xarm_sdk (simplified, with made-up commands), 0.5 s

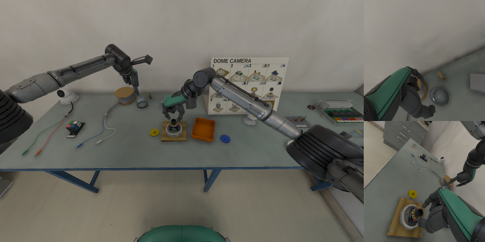R 563 35 800, 1 0 -100, 27 96 0, 15, tips 15 26 124, 15 68 126, 7 44 72, -10 41 63, -22 40 57. L 758 233 820, 0 0 -100, -97 -25 0, 47, tips 15 -4 123, 15 -89 124, 6 -44 74, -10 -40 66, -21 -39 59. Base. Head 0 32. Camera 204 0 1175, 67 0 -74, 0 -100 0
right.set_servo_cartesian([563.5, 35.2, 799.9, 179.8, 0.8, 164.4])
right.set_gripper_position(133)
right.move_thumb(15.3, 25.9, 124.0)
right.move_index(15.1, 68.3, 125.5)
right.move_middle(6.7, 43.6, 71.8)
right.move_ring(-10.0, 40.6, 62.8)
right.move_little(-21.7, 39.7, 56.5)
left.set_servo_cartesian([758.4, 233.1, 819.6, -180.0, 0.1, -75.5])
left.set_gripper_position(416)
left.move_thumb(15.3, -4.2, 123.1)
left.move_index(15.1, -88.9, 123.5)
left.move_middle(6.0, -43.5, 74.1)
left.move_ring(-9.6, -39.9, 66.0)
left.move_little(-20.9, -38.6, 59.3)
base.move(0.0, 0.0, 0.0)
head.move(0.0, 32.2)

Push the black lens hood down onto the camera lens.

right.set_servo_cartesian([562.7, 35.3, 802.5, 179.7, 0.8, 164.4])
right.set_gripper_position(28)
right.move_thumb(15.3, 33.8, 124.3)
right.move_index(15.8, 59.3, 125.4)
right.move_middle(5.9, 43.2, 74.7)
right.move_ring(-10.0, 40.4, 66.0)
right.move_little(-21.0, 39.1, 59.2)
left.set_servo_cartesian([758.3, 233.0, 819.7, -180.0, 0.1, -75.5])
left.set_gripper_position(415)
left.move_thumb(15.2, -3.8, 123.8)
left.move_index(15.1, -88.8, 124.1)
left.move_middle(6.0, -43.5, 74.2)
left.move_ring(-9.6, -39.8, 66.0)
left.move_little(-21.4, -38.8, 58.8)
